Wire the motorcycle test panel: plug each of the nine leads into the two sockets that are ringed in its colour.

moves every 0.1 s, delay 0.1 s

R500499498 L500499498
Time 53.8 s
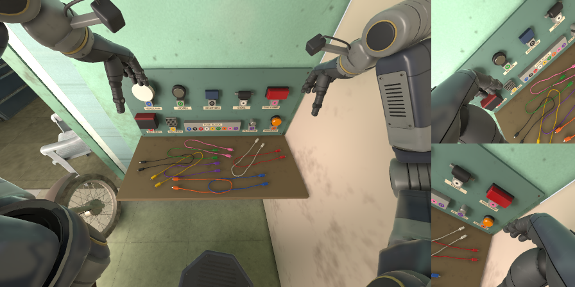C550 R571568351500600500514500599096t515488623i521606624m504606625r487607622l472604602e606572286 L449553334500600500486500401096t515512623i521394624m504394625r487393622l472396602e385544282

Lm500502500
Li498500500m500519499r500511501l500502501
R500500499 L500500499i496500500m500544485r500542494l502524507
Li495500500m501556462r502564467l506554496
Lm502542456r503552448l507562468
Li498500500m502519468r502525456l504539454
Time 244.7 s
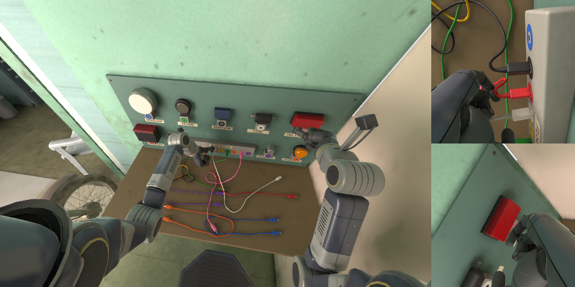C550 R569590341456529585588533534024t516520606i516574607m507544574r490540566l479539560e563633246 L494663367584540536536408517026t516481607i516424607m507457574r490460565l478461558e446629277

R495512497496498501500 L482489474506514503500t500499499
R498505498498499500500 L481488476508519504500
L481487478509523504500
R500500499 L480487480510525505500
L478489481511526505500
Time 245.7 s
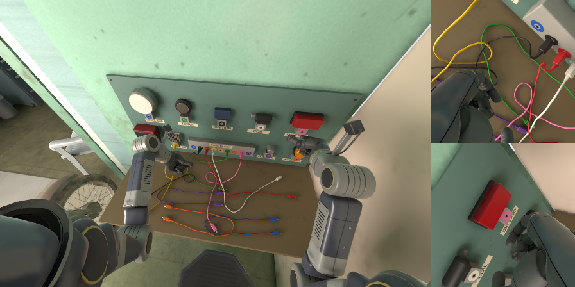C550 R567596340454534582587536534024t516520606i516574607m507544574r490540566l479539560e561633243 L471652343584551483539419456024t516480606i516426608m507457574r490460566l478461560e441632266

L474493487510526505500
L476494488509523505500
L479495490508519504500e489498501
L485496493506514503500
L491497495504509502500
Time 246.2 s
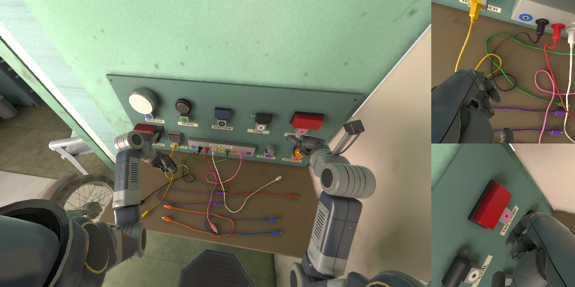C550 R567596340454534582587536534024t516520606i516574607m507544574r490540566l479539560e561633243 L457649336566563460520433429024t516480606i516426608m507457574r490460566l478461560e436631267

L496499497502505501500
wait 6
R501500499
hold
hold
hold
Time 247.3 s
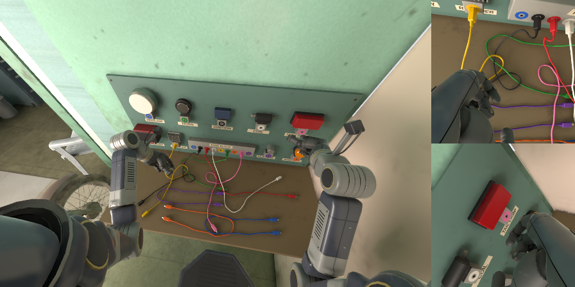C550 R567596340454534582587536534024t516520606i516574607m507544574r490540566l479539560e561633243 L455649335561566456515436425024t516480606i516426608m507457574r490460566l478461560e435630267

B503497500
B512488500
B523478500
B530471499
B530470499
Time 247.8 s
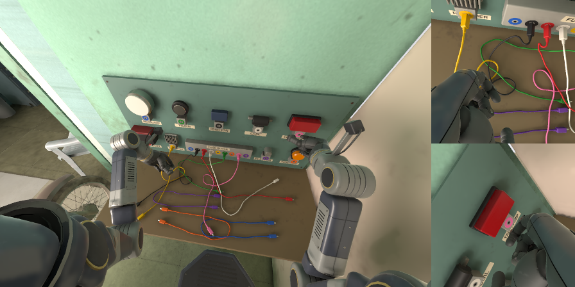C550 R568596341454534582587535534024t516520606i516574607m507544574r490540566l479539560e562634244 L456648336562565456515436425024t516480606i516426608m507457574r490460566l478461560e435631268

B524477499
B512489500
hold
hold
hold
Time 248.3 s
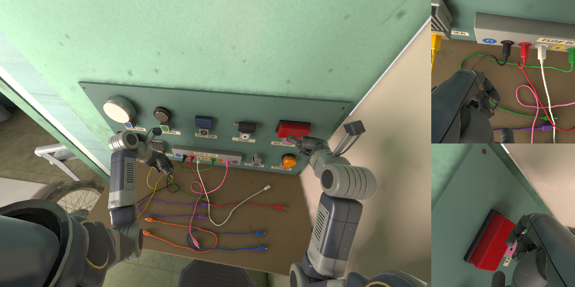C550 R566596339454534582587536534024t516520606i516574607m507544574r490540566l479539560e560633242 L453648334561566456515436425024t516480606i516426608m507457574r490460566l478461560e433631266

hold
hold
hold
hold
hold
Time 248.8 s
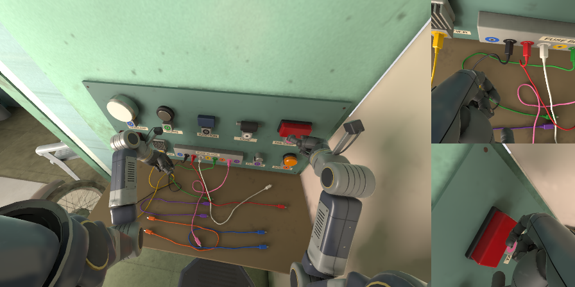C550 R567597340454534582587536534024t516520606i516574607m507544574r490540566l479539560e560633242 L454649335561566456515435425024t516480606i516426608m507457574r490460566l478461560e434630266

hold
R499493499502500499500 L501494497501500500500
R500487502503500498500 L506488497502499501500
R500476505506499497500 L514481496504498502500
R500465506509499496500 L521475493505498502500
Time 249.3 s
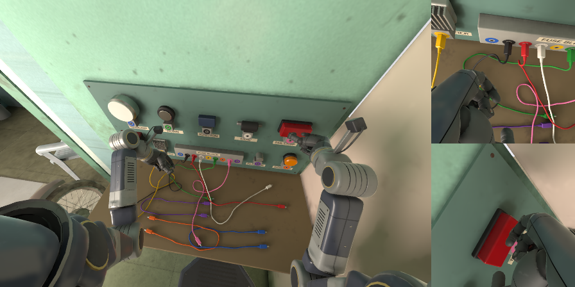C550 R567592341455533583588533535024t516520606i516574607m507544574r490540566l479539560e562633245 L456645334561567458517438424024t516480606i516426608m507457574r490460566l478461560e435631267

R500456506511499495500 L531473491506498502500
R499450506512498494500 L539475490507498502500
R497448505513498493500 L545482490507497502500
R496448504513498493500 L549489492507497502500
R496447502513498494500e516482531 L550494493508497502500
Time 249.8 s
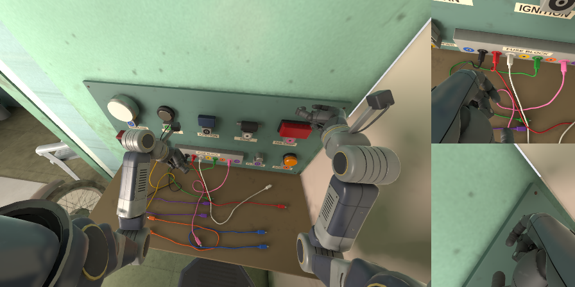C550 R566567345455519587589515543024t516520606i516574607m507544574r490540566l479539560e569628260 L476634331560574470523448418024t516480606i516426608m507457574r490460566l478461560e439632265

R495447499513498494500e516481530 L551498493508497502500
R493448496514498494500e513480528 L551503494508497502500
R491448493514498494500e510478527 L551506494508497502500
R489449491513499494500e509476527 L550509495508497503500
R488450489513499494500 L549511496508497503500
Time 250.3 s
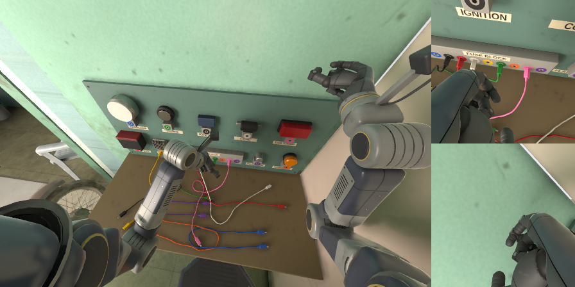C550 R562538344453503588588493547024t516520606i516574607m507544574r490540566l479539560e576617277 L504635328557581485530462412024t516480606i516426608m507457574r490460566l478461560e444633264

R489456488512498495500 L548514497507496502500
R491463489510498496500 L548517497507496502500
R493473491507499497500 L547520497508497502500e510495518
R495483493505499498500 L545522498508497502500
R497492496 L543525499508497502500
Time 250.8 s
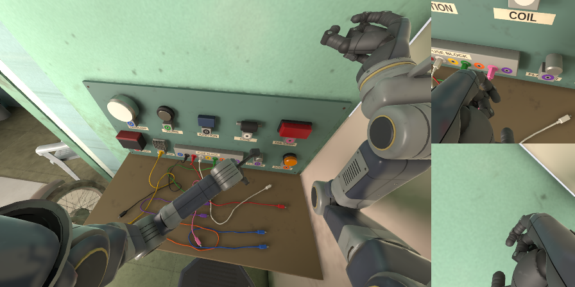C550 R557518339451492587586478547024t516520606i516574607m507544574r490540566l479539560e579604288 L530645328553585500537477410024t516480606i516426608m507457574r490460566l478461560e449631271

L541528500508497502500
R499499498 L538532501508497502500
L535535502507496502500
L530539503507496502500
L525541504508497502500
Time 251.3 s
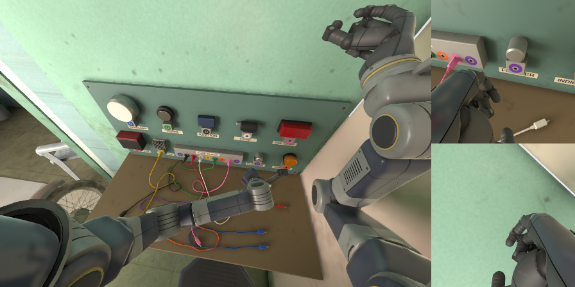C550 R557517338450491586585477547024t516520606i516574607m507544574r490540566l479539560e579603289 L551662329549586515543491410024t516480606i516426608m507457574r490460566l478461560e460627280

L519539505507497502500
L513534505505497502500
L508525504504498501500
L504516502502499501500
L500507500
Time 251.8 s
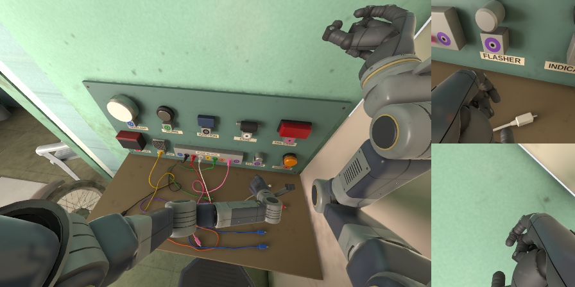C550 R557517338450491586585477547024t516520606i516574607m507544574r490540566l479539560e579603289 L560680332545586526547503412024t516480606i516426608m507457574r490460566l478461560e474622282

hold
hold
hold
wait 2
L499499500
R497499499 L498499500e500498504
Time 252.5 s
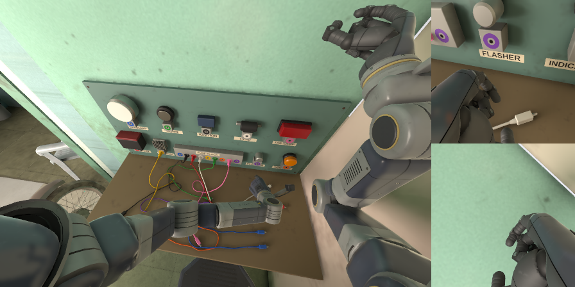C550 R557517338450491586585477547024t516520606i516574607m507544574r490540566l479539560e579603289 L560681332544586526547503412024t516480606i516426608m507457574r490460566l478461560e475622282

hold
hold
hold
hold
L503503501501500500500t501496500i501505500
L508507504
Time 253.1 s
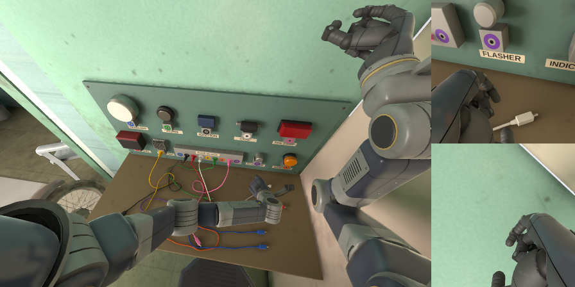C550 R557517338450491586585477547024t516520606i516574607m507544574r490540566l479539560e579603289 L560681333544586526547503412024t516480606i516426608m507457574r490460566l478461560e475621282

L511511506i501505500
L512513506500501499500i500505500
L509512504t500498500i500505500
L504510501t500497500i500505500
L500508500t500497500i500505500
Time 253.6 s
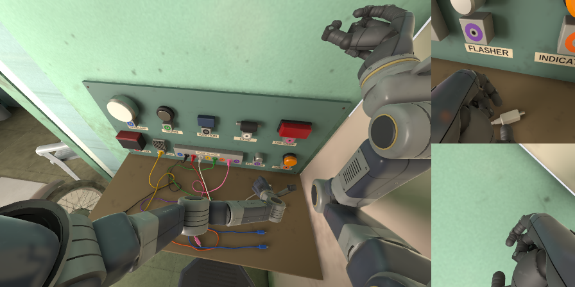C550 R557517338450491586585477547024t516520606i516574607m507544574r490540566l479539560e578603289 L565687336545585526546503411016t517476606i517434608m507457574r490460566l478461560e484617282

L499505500t501496500i501505500
L499502499i501505500
Lt500497500i500505500
Lt500496500i501505500
Lt499496500i500505500
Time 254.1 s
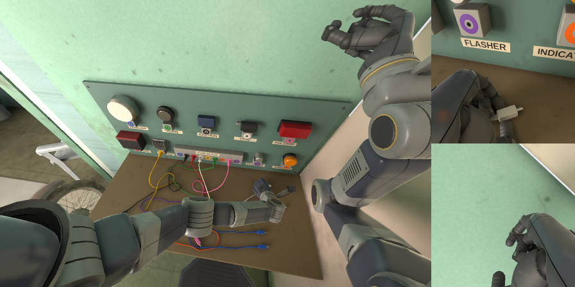C550 R557517338450491586585477547024t516520606i516574607m507544574r490540566l479539560e579603289 L566690336545585526546503411007t518471606i518441608m507457574r490460566l478461560e486616281

Lt500496500i501505500
Lt500495498i501505497
Lt502483491i504516489m500500498r500500497l501500498
Lt503473482i506525479m500500497
Lt503472481m500500497r500500497l501500497
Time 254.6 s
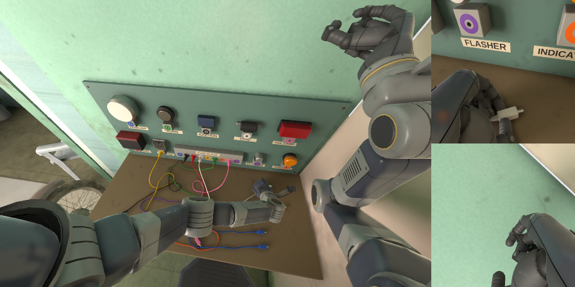C550 R557517338450491586585477547024t516520606i516574607m507544574r490540566l479539560e579603289 L566690336545585526546503411002t518467606i519444608m507457574r490460566l478461559e486616281

Lt504470478i507528475m500500497r500500497l501500497
Lm500500497r500500497
Lm500500497r500500497l500500498
Lm500500497r500500497l500500498
L498498500
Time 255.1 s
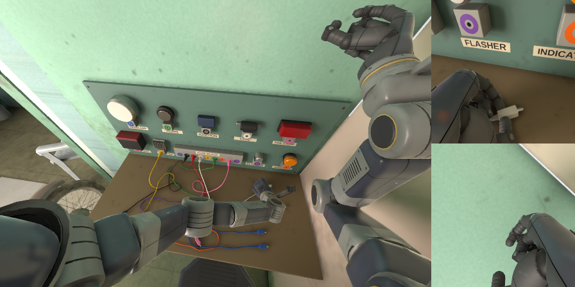C550 R557517338450491586585477547024t516520606i516574607m507544574r490540566l479539560e579603289 L566690336545585526546503411001t519466607i519443609m507456569r490460561l479461555e486616281

L499496500m500500497r500499497l500499498
L500490497500501500500t503473479i507528476m500500497l500499498
L499485492500502500500t502477483i506525480m500500497r500499497l500499498
L499482483500505500500t501480487i505522484m500500497l500499498
R498499498 L500481474500508500500t500484490i504518488m500500497r500499498l500499498
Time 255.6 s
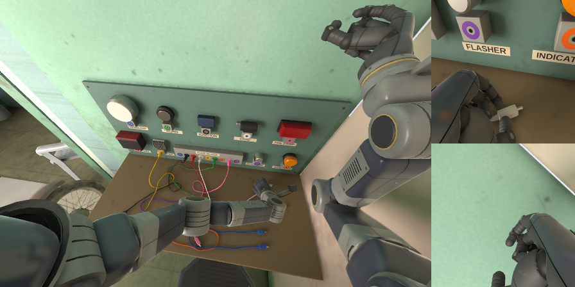C550 R557517338450491586585477547024t516520606i516574607m507544574r490540566l479539560e578603289 L566686334545586526545503411001t519466607i518443609m507456564r490459557l478459552e483618282

L502482464500512499500t500485490m500499498
L504485456500514499500t501482488i505520486m500498499r499498500l500499499
L505488451500515500500t501479485i505522483m500499501r499498500e482510493
L507490449499516500500t501479486e486508494
L507496451499516499500e489507492
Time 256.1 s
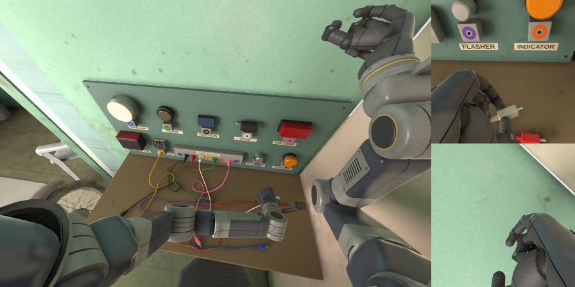C550 R557517338450491586585477547024t516520606i516574607m507544574r490540566l479539560e579603289 L568678314550585515524503403002t519466607i518443609m507455561r490457555l478458550e472624279

L507503455499516499500
L506510463499514500500t500482488i504520486
L504516471499511500500t500486491i503516489m500500499
L502520483500507499500
L500520492500504499500l500500501
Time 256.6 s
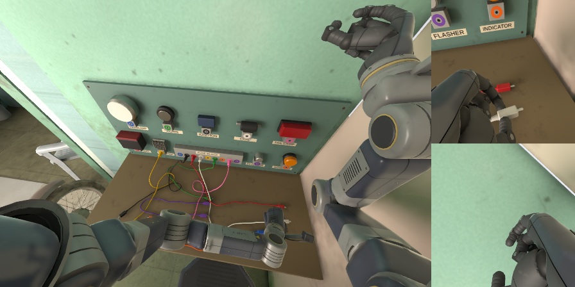C550 R557517338450491586585477547024t516520606i516574607m507544574r490540566l479539560e579603289 L572681292552586500498501400002t519466607i519443609m507455562r490457555l478458550e468627275

L500516497m500500501
L499512499
L499507500500500500500
L499504500
hold
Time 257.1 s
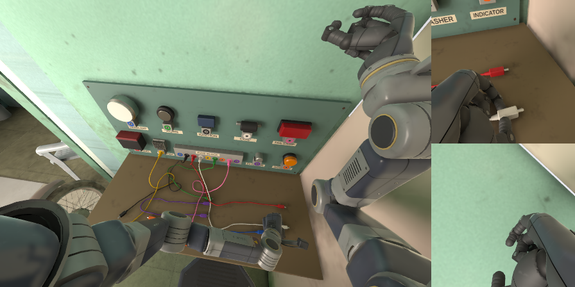C550 R557517338450491586585477547024t516520606i516574607m507544574r490540566l479539560e579603289 L572689290552585498494501400002t518466607i519443609m507455563r490457556l478458551e469627274

L499500499
hold
hold
Lt500489494i502513492
Lt500496498i500505498
Lt500501500i500499500
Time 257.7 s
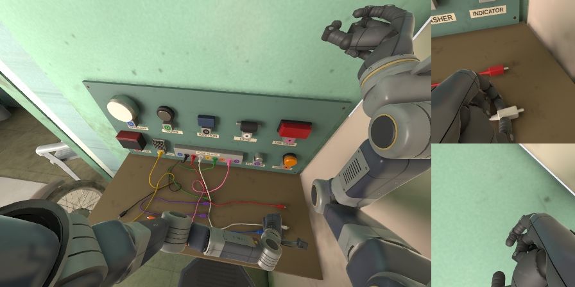C550 R557517338450491586585477547024t516520606i516574607m507544574r490540566l479539560e579603289 L572690290552585498494501400002t518466607i519443609m507455563r490457556l478458551e469627274

Lt501502500i500498500
Lt500504500i500496500
Lt500505500i500496499
Lt499511501i499487499m500501505r500502504l501502503
Lt498512500i498486499m500501506r500501504l501503504
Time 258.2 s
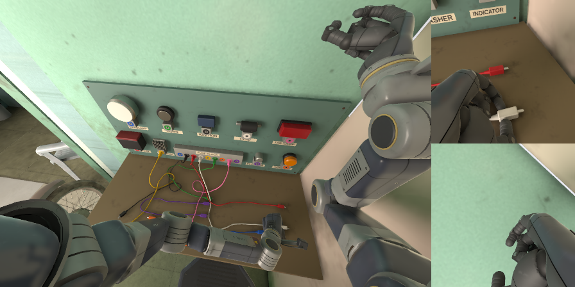C550 R557517338450491586585477547024t516520606i516574607m507544574r490540566l479539560e579603289 L572690290552585498494501400008t518470607i519439609m507455563r490457556l478458551e469627274

Lt498508500i498489499m500500506r500502507l501501504
Lm500500506r500501504l501501506
Lm500500505r500500504
Lt500500499m499501504r500500502l501501503
Lr500500502l500500501
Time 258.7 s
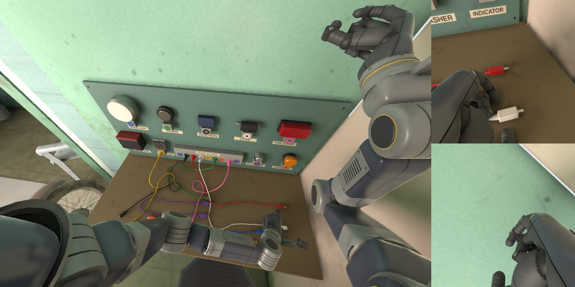C550 R557517338450491586585477547024t516520606i516574607m507544574r490540566l479539560e579603289 L572690290552585498494501400025t516481607i517426608m507456572r490459563l479461558e469627274

Lm500500501l500500501
Lr500500502
Lr500501501
L499498500
L499495500
L499492499
L497490499
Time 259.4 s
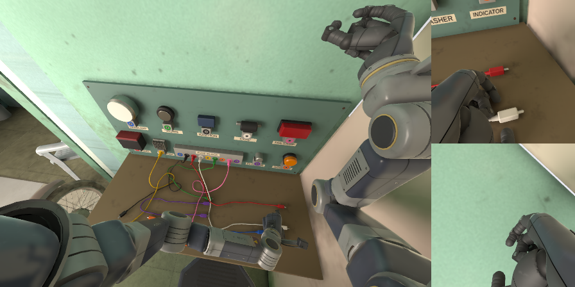C550 R557517338450491586585477547024t516520606i516574607m507544574r490540566l479539560e579603289 L572689290552585498494501400025t516481606i517425608m506456574r490460566l478461560e468627274

L495489499
L490488500
L486487500e483505498
L486489500
L489492500
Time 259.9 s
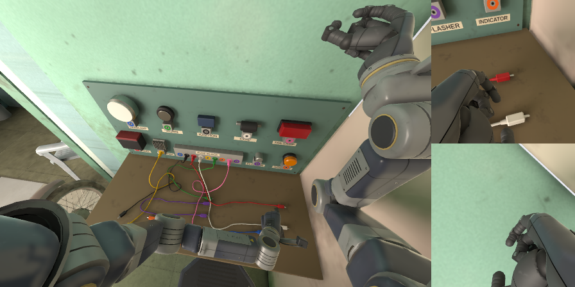C550 R557517338450491586585477547024t516520606i516574607m507544574r490540566l479539560e579603289 L569683290552585498494501400025t516481606i517425608m506456574r490460566l478461560e463629273

hold
L498499499
hold
hold
B499500500
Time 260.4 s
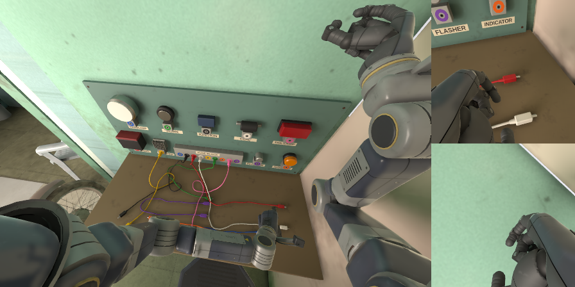C550 R557516338450491586585477547024t516520606i516574607m507544574r490540566l479539560e579603289 L566681290552585498494501400025t516481606i517425608m506456574r490460566l478461560e460630272

B490499500
B476498499
B465498499
B465498499
B476498499
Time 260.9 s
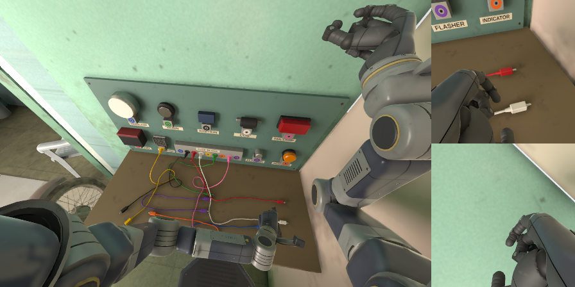C550 R557517337450491586585477547024t516520606i516574607m507544574r490540566l479539560e579603287 L566681288552585497494500400025t516481606i517425608m506456574r490460566l478461560e460630269

hold
hold
hold
hold
hold
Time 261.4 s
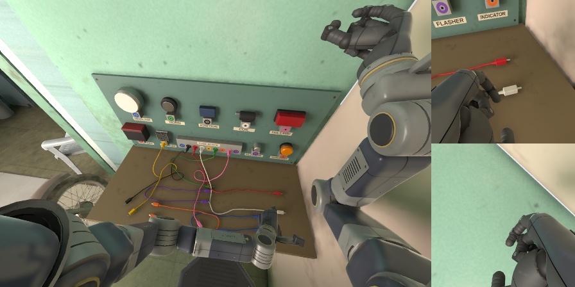C550 R557517339450491586585477547024t516520606i516574607m507544574r490540566l479539560e579603288 L566681290552585497494500400025t516481606i517425608m506456574r490460566l478461560e460630271

hold
hold
hold
hold
hold
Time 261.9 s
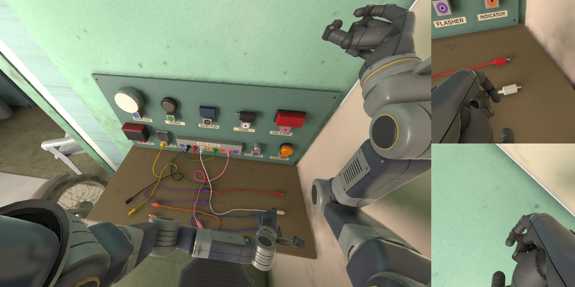C550 R557516338450490586585477547024t516520606i516574607m507544574r490540566l479539560e579603290 L566681290552585498494501400025t516481606i517425608m506456574r490460566l478461560e460630273

R498499499 L499495502
L499489505
L499484515501501500500
L499482527501502500500
L499484539500502500500
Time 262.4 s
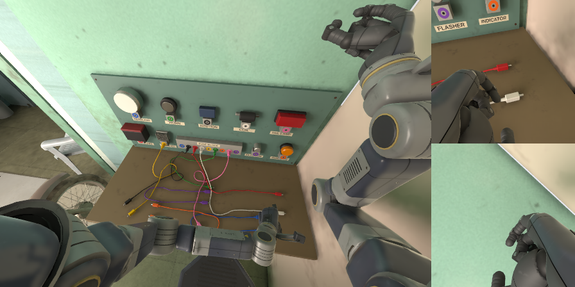C550 R557516338450491586585477547024t516520606i516574607m507544574r490540566l479539560e579603290 L566677294552585498494501400025t516481606i517425608m506456574r490460566l478461560e459630273

R499500500 L500490547500502500500
L502499550501503500500e503490522
L503507548e506488524
L504513541501502500500
L505517531
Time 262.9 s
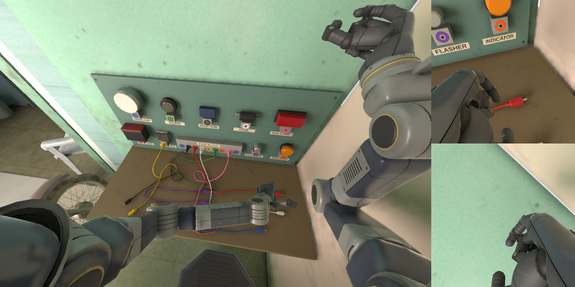C550 R557517338450491586585477547024t516520606i516574607m507544574r490540566l479539560e579603289 L567674318552585496489502401025t516481606i517425608m506456574r490460566l478461560e460626281

L505515519501501500500
L504511509
L501505503
hold
hold
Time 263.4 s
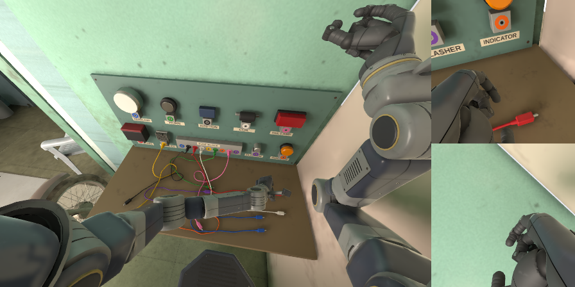C550 R557516338450491586585477547024t516520606i516574607m507544574r490540566l479539560e579603289 L570681328552586496487503401025t516481606i517425608m506456574r490460566l478461560e464623286

hold
L499500499
hold
L502501499500501500500t500496501i500505500
L506504498
L510509497500502500500i500505500
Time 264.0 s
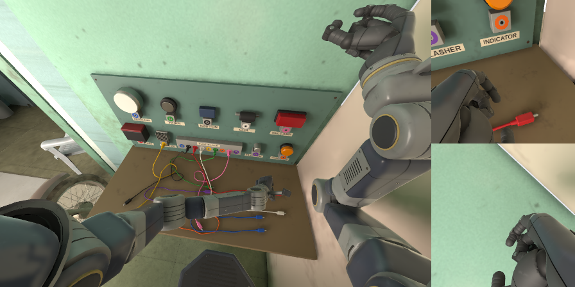C550 R557516338450491586585477547024t516520606i516574607m507544574r490540566l479539560e579603289 L570682328551586496487503401024t516480606i516426608m506456574r490460566l478461560e465623286

L513512496500502500500i501505500
L511512497501502500500i501505500
L506512497t501497500i501505500
L502509498500500500500t501496499i501505500
L500506499t501496499i500505500
